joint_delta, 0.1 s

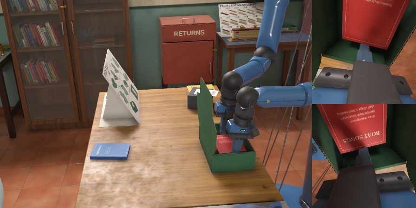R joints -41 12 82 -6 -89 -43, 432 66 57, 13 -1 -99, 99 -10 13, 0. L joints 6 -2 100 3 -90 -101, 451 243 62, 14 -3 -99, -99 10 -14, 0. Torso joints 757. Base. Camera 935 1335 788, -16 -90 -41, -98 19 -4

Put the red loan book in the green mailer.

R498505451511562504500 L499500449516548495500 B500500500
